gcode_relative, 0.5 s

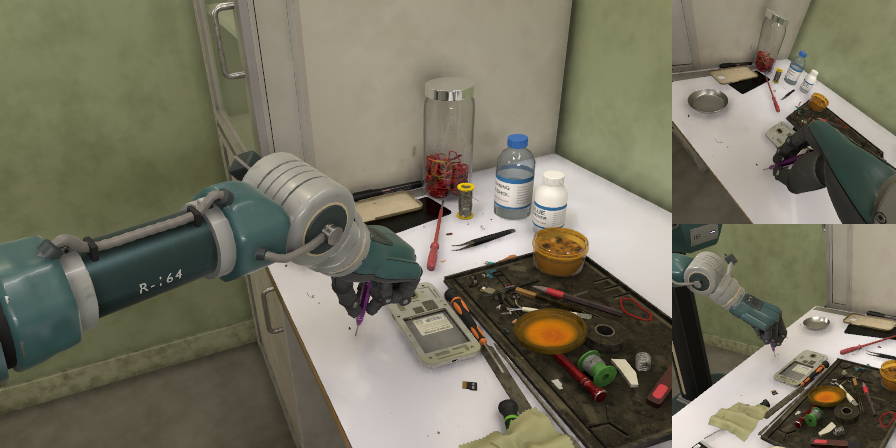R 566 -278 59, -6 22 -97, 94 33 2, 1, tips 16 38 124, 24 54 126, 6 56 125, -10 42 60, -22 40 54. Camera 398 -757 447, 26 83 -49, 94 -33 -8

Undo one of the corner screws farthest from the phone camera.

G91 G1 X-5.5 Y15.5 Z6.1 A-8.0 B-7.6 C-0.1 S0.0
